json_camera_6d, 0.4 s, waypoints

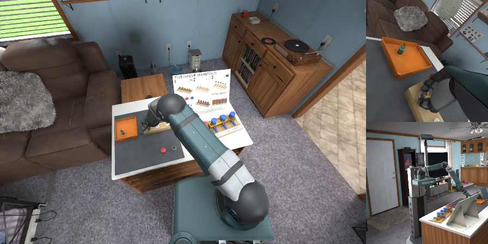R -249 40 1028, 0 56 83, -63 -64 43, 16, tips 15 32 124, 23 63 125, 7 63 125. Base. Head 0 56. Camera 1744, 0 -56 -83
{"arm": {"position": [-0.249, 0.040, 1.028], "rotation": [-0.774, 0.525, -0.354, -0.633, -0.643, 0.431], "gripper": 0.016, "thumb": [0.015, 0.032, 0.124], "index": [0.023, 0.063, 0.125], "middle": [0.007, 0.063, 0.125]}, "base": [0.000, 0.000, 0.000], "head": [-0.001, 0.980]}

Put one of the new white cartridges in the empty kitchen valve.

{"arm": {"position": [-0.249, 0.040, 1.027], "rotation": [-0.771, 0.526, -0.359, -0.637, -0.640, 0.430], "gripper": 0.004, "thumb": [0.015, 0.037, 0.124], "index": [0.024, 0.056, 0.125], "middle": [0.007, 0.054, 0.125]}, "base": [0.000, 0.000, 0.000], "head": [-0.004, 0.980]}
